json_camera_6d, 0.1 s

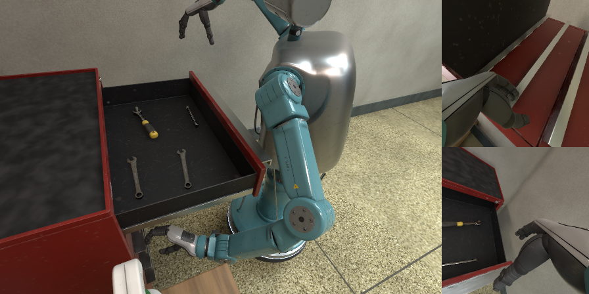R -87 -388 811, -7 74 66, -93 -30 23, 96, tips 15 -12 123, 21 106 124, 4 106 125. L -202 307 716, -82 47 33, 56 76 32, 46, tips 15 -16 125, 21 -78 125, 5 -76 124. Camera 797, 7 -74 -66
{"right": {"position": [-0.087, -0.388, 0.811], "rotation": [-0.367, 0.598, -0.712, -0.927, -0.297, 0.229], "gripper": 0.096, "thumb": [0.015, -0.012, 0.123], "index": [0.021, 0.106, 0.124], "middle": [0.004, 0.106, 0.125]}, "left": {"position": [-0.202, 0.307, 0.716], "rotation": [0.099, -0.446, 0.890, 0.560, 0.764, 0.320], "gripper": 0.046, "thumb": [0.015, -0.016, 0.125], "index": [0.021, -0.078, 0.125], "middle": [0.005, -0.076, 0.124]}}

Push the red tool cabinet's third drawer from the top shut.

{"right": {"position": [-0.087, -0.388, 0.811], "rotation": [-0.367, 0.599, -0.712, -0.927, -0.297, 0.229], "gripper": 0.096, "thumb": [0.015, -0.012, 0.123], "index": [0.021, 0.106, 0.124], "middle": [0.004, 0.106, 0.125]}, "left": {"position": [-0.187, 0.306, 0.722], "rotation": [0.095, -0.449, 0.889, 0.567, 0.758, 0.322], "gripper": 0.047, "thumb": [0.015, -0.016, 0.125], "index": [0.021, -0.078, 0.124], "middle": [0.003, -0.079, 0.126]}}
